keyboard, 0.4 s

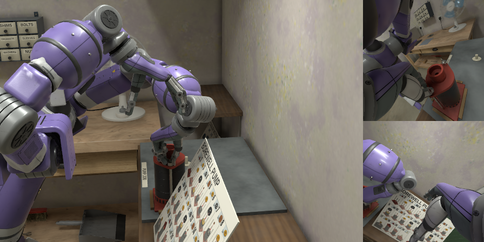R -69 313 987, 0 100 0, 99 0 10, 96, tips 15 -12 123, 21 106 124, 4 106 125, -13 107 122. L -52 532 1187, -2 99 13, 84 9 -53, 1, tips 32 -40 122, 21 -61 126, 5 -51 122, -10 -43 55. Base. Camera 707, -1 33 94, 100 3 0

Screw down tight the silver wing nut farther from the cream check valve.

L> a1 f1 s1 q8 l1 x1 thumb 0 -1 0
